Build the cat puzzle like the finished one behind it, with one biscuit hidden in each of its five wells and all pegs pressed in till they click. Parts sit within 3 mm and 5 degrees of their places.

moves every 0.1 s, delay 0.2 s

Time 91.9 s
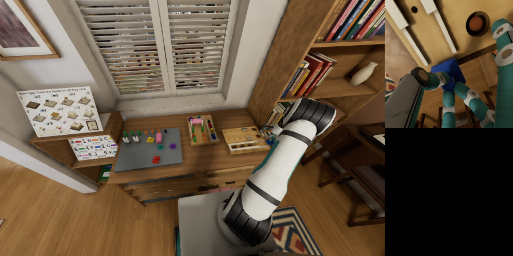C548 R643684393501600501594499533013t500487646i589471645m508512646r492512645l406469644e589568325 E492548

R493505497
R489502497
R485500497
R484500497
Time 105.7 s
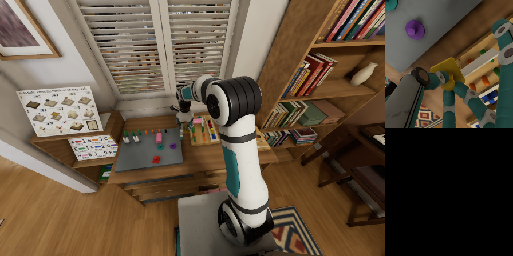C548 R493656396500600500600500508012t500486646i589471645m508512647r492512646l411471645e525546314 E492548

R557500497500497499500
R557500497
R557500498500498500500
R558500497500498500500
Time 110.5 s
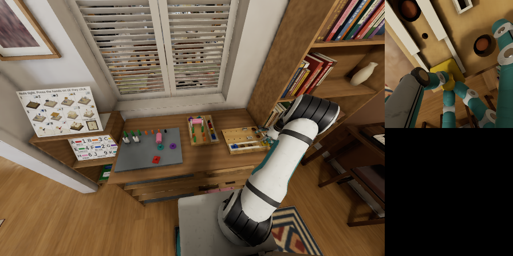C548 R634686391499600507595499530012t500486646i589471645m508512647r492512646l411471645e585563323 E492548

R483501497
R490501498
hold
hold
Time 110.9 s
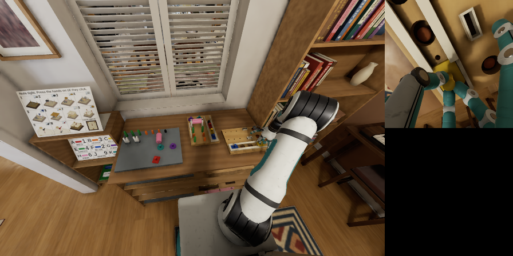C548 R625687390498600507595500530012t500486646i589471645m508512647r492512646l411471645e582560322 E492548

hold
R492501498
R483501497
R472501495
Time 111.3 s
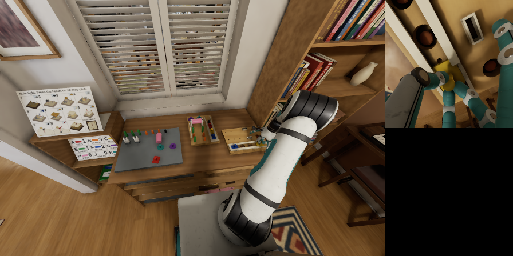C548 R624687389498600507596500530012t500486646i589471645m508512647r492512646l411471645e581559322 E492548

R465501494
R462501494t501520488m488481487
R461501494
R461501494
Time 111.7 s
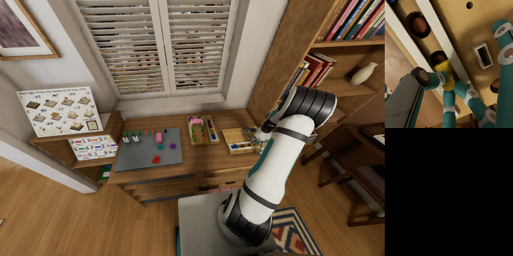C548 R612687387498600507596500530012t500486646i589471645m508512647r492512646l411471645e576555321 E492548

R463501494t501520487m488482486
R470501495
R479501496
R489501498
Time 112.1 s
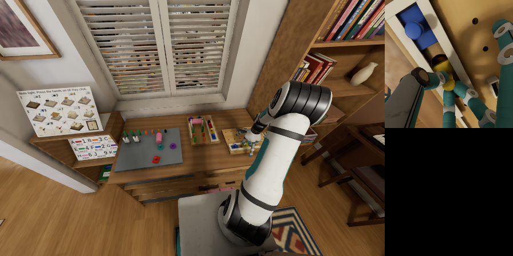C548 R596687385498600507596500530012t500486647i589471645m508511647r492512646l411471645e569551319 E492548

hold
hold
hold
R502501499t501520487
Rt501515491m491486490r508489492
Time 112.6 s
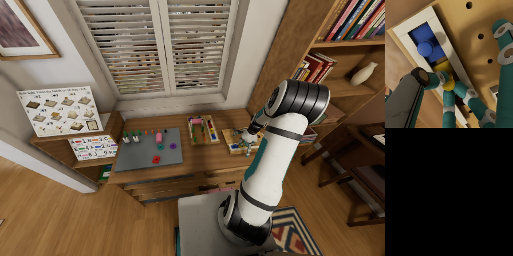C548 R592687384498600506596500530012t500486647i589471645m508511647r492512646l411471645e566549318 E492548

Rt500505497m497495497r503496497
R501501500t500499500m500501500r500501500
hold
Rm500501500r500501500
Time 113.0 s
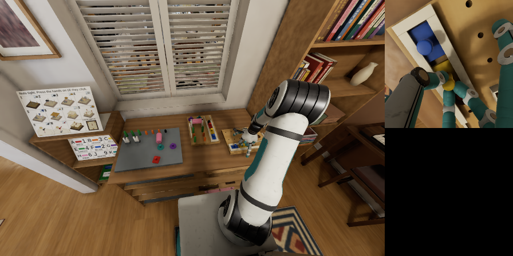C548 R592687384498600507595500530013t500485647i589471645m508511647r492512646l411471645e566549318 E492548

Rt500500499m501500500r500501500
Rt500498499m502502499r498502499
Rt500494500i508497496m504505499r496505500l492497496
Rt500494500i513496492l485495491
Rt500497500i513496492m502503500r498503501l482494488
